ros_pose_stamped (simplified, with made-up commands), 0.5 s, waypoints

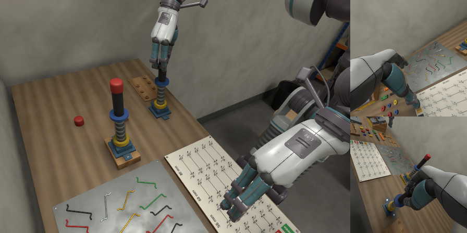R 488 -363 229, 0 0 -100, 82 57 0, 20, tips 21 39 153, 34 79 155, 9 79 154. L 584 143 256, 0 0 -100, -100 0 0, 119, tips 21 13 152, 30 -130 154, 6 -130 154. Base. Camera 874 216 644, -46 -56 -69, -83 55 11
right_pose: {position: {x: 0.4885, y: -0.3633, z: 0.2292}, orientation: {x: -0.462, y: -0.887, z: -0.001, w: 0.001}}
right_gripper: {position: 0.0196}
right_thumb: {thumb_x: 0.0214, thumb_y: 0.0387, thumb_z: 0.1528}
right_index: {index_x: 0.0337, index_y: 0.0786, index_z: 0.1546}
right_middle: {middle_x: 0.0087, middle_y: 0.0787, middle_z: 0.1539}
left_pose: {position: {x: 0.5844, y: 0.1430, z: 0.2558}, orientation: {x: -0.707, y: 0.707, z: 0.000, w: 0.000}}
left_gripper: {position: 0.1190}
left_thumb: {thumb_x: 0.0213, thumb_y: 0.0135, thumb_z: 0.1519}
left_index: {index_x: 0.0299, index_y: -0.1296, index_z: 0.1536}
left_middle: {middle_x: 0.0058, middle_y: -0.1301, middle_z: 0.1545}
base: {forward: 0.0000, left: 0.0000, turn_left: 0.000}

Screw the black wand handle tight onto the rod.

right_pose: {position: {x: 0.4875, y: -0.3633, z: 0.2295}, orientation: {x: -0.396, y: -0.918, z: -0.002, w: 0.000}}
right_gripper: {position: 0.0206}
right_thumb: {thumb_x: 0.0206, thumb_y: 0.0384, thumb_z: 0.1529}
right_index: {index_x: 0.0338, index_y: 0.0798, index_z: 0.1548}
right_middle: {middle_x: 0.0090, middle_y: 0.0799, middle_z: 0.1541}
left_pose: {position: {x: 0.5840, y: 0.1433, z: 0.2557}, orientation: {x: -0.707, y: 0.707, z: 0.000, w: 0.000}}
base: {forward: -0.0001, left: -0.0001, turn_left: 0.000}
